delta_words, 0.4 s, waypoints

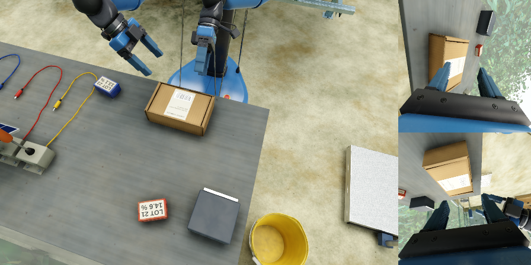R -145 539 509, 60 76 -23, 35 1 94, 71. L 4 581 514, -18 54 -82, -16 -84 -52, 60. Base. Camera 1537, 0 90 45, 100 0 0

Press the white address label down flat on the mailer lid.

done
